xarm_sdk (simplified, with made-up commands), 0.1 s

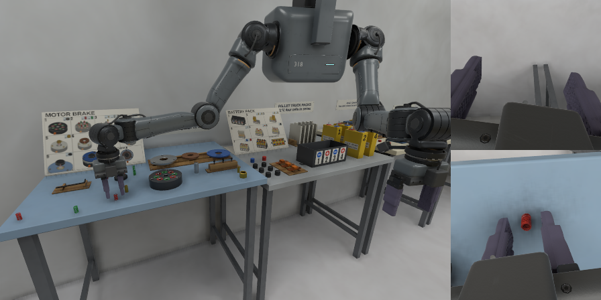R 191 -769 870, 0 0 -100, 36 -93 0, 34. L 533 25 944, 0 0 -100, 0 -100 0, 94. Base. Camera 906 -497 1238, -94 16 -31, 17 99 0
right.set_servo_cartesian([191.4, -768.6, 870.3, -179.9, 0.2, 21.3])
right.set_gripper_position(306)
left.set_servo_cartesian([533.5, 25.3, 944.4, 180.0, 0.0, 0.0])
left.set_gripper_position(850)
base.move(0.0, 0.0, 0.0)

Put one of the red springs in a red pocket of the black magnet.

right.set_servo_cartesian([191.0, -768.4, 868.4, -180.0, 0.2, 21.3])
left.set_servo_cartesian([533.5, 25.3, 944.3, 180.0, 0.0, 0.0])
base.move(0.1, 0.0, 0.0)
